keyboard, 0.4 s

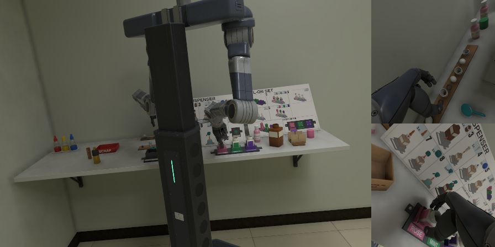R 135 481 1439, 23 97 1, 1 -1 100, 48, tips 15 15 124, 24 78 126, 7 78 126, -10 40 58, -22 40 53. L -242 424 1827, 1 100 -1, -52 0 -85, 51, tips 15 -14 124, 24 -78 125, 6 -80 125, -10 -40 66, -22 -39 60. Base. Camera 532, -3 24 97, 99 12 0

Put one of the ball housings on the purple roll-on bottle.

R> d10 r42 s4 z2 ring 0 1 4 little 0 1 4 L> d7 f41 w14 q2 x14 thumb 0 -7 -1 index -1 8 0 middle 0 4 -1 little 1 0 -1
